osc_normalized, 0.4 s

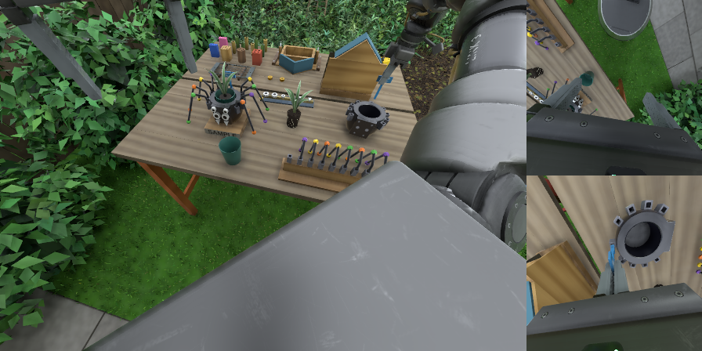R 452 -772 183, 7 5 -100, -62 79 -1, 3. L 387 -22 435, 0 0 -100, 0 100 0, 110. Base. Camera 110 -36 553, 46 -28 -84, -51 -86 0

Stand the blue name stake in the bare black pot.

[-0.006, -0.016, -0.056, 0.046, -0.049, -0.100, 1.00, 0.000, 0.000, 0.000, 0.000, 0.000, 0.000, -1.00, 0.000, 0.000, 0.000]
